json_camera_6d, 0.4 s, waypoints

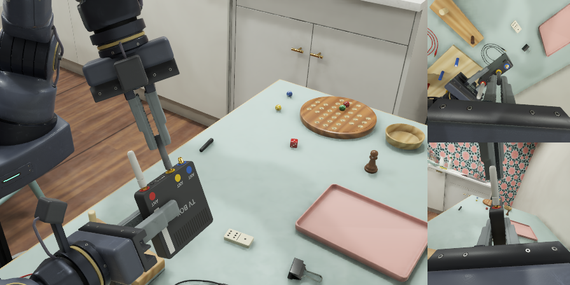R -69 90 654, 60 -42 68, 74 -3 -67, 20. L -75 -7 651, 31 91 29, 94 -33 3, 8. Camera 606, 0 -83 -55
{"right": {"position": [-0.069, 0.090, 0.654], "rotation": [-0.302, -0.907, -0.292, 0.739, -0.030, -0.674], "gripper": 0.020}, "left": {"position": [-0.075, -0.007, 0.651], "rotation": [-0.123, -0.264, 0.957, 0.944, -0.330, 0.030], "gripper": 0.008}}

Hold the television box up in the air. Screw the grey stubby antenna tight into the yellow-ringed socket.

{"right": {"position": [-0.069, 0.090, 0.653], "rotation": [-0.306, -0.905, -0.294, 0.737, -0.029, -0.675], "gripper": 0.000}, "left": {"position": [-0.075, -0.006, 0.651], "rotation": [0.380, -0.393, 0.838, 0.874, -0.143, -0.464], "gripper": 0.000}}
